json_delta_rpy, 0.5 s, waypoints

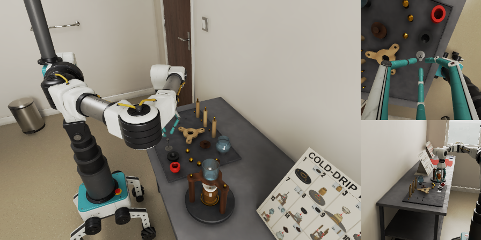R 408 -197 875, 0 -1 -100, -97 24 0, 26, tips 0 -20 200, 17 10 200, -17 10 199. Base. Camera 230 -982 1497, 25 78 -57, 94 -34 -5

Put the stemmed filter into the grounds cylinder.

{"arm": {"position": {"x": 0.6, "y": 0.8, "z": -42.5}, "rotation": {"roll": 0.2, "pitch": -0.1, "yaw": 0.0}, "thumb": {"thumb_x": 0.0, "thumb_y": 0.1, "thumb_z": 0.0}, "index": {"index_x": -0.4, "index_y": 0.4, "index_z": 0.1}, "middle": {"middle_x": 0.2, "middle_y": -0.3, "middle_z": 0.3}}}
